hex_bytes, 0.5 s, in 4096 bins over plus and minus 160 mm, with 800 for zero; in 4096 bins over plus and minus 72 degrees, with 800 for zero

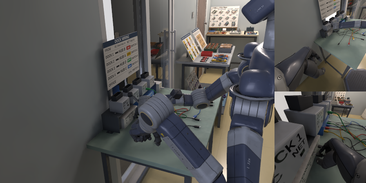R -49 680 1245, -49 84 24, 44 0 90, 8, tips 13 32 124, 15 66 126, 6 43 68, -10 41 61, -22 40 55. L 29 441 637, 29 93 24, 64 0 -77, 14, tips 15 -26 124, 16 -68 126, 6 -43 74, -10 -41 66, -21 -39 59. Base. Camera 714, -2 38 92, 100 6 0

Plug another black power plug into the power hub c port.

79A8237F779782288EEBC8008008008007F28008027FB81C8018028207FF7FC81C800800800800800800DA58008008008008008008008008008008008008008008007FC8007FF
